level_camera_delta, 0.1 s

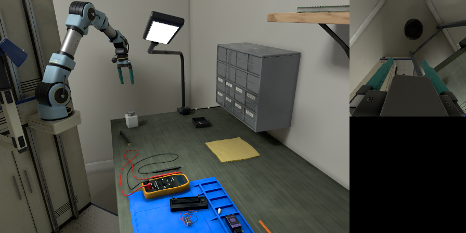R -316 396 1595, 7 100 -5, 83 -9 -55, 80. Camera 541, -1 37 93, 100 4 0

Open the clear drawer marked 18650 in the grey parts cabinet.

R535507473496505493500
